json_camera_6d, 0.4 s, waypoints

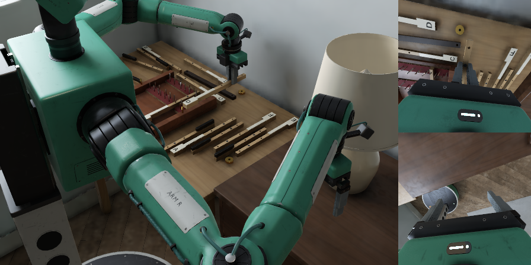R 260 131 1063, 5 79 61, 49 51 -70, 110. L 119 -191 1766, 6 78 62, 63 45 -63, 11. Base. Camera 1824, -5 -79 -61
{"right": {"position": [0.260, 0.131, 1.063], "rotation": [0.870, -0.335, 0.362, 0.490, 0.514, -0.704], "gripper": 0.110}, "left": {"position": [0.119, -0.191, 1.766], "rotation": [0.773, -0.425, 0.470, 0.632, 0.452, -0.630], "gripper": 0.011}, "base": [0.000, 0.000, 0.000]}

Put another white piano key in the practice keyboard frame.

{"right": {"position": [0.258, 0.130, 1.063], "rotation": [0.870, -0.334, 0.362, 0.490, 0.513, -0.705], "gripper": 0.110}, "left": {"position": [-0.013, -0.173, 1.760], "rotation": [0.773, -0.420, 0.475, 0.632, 0.450, -0.631], "gripper": 0.000}, "base": [0.000, 0.000, 0.000]}
